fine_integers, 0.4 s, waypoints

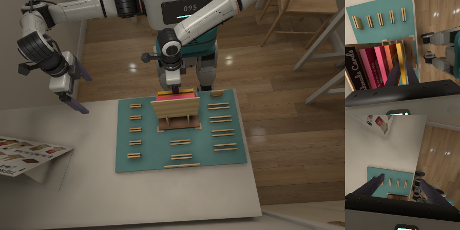R 373 -429 263, 0 0 -100, -100 6 0, 128. L 373 -93 186, 7 0 -100, -100 6 -7, 23. Base. Camera 761 -97 888, -38 -3 -93, 12 99 -8
37325,-42885,26333,21581,-22820,-95,12775,37256,-9319,18637,-21194,22433,-782,2320,0,0,0

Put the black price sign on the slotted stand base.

37321,-42884,26343,21595,-22902,-193,12775,37168,-9358,18706,-21243,22471,-706,1919,-50,-12,3
